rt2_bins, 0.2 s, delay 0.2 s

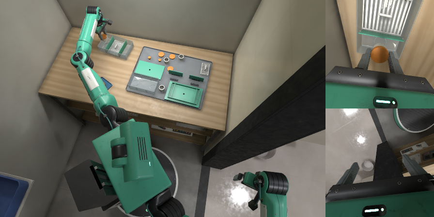R 434 -334 1092, 0 0 -100, -53 85 0, 110. L 274 958 905, 1 0 -100, -80 -60 -1, 42. Base. Camera 111 -166 2014, 19 34 -92, 85 -52 -1

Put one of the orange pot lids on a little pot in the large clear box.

0 128 128 128 128 128 128 0 127 128 114 128 128 128 179 128 128 128
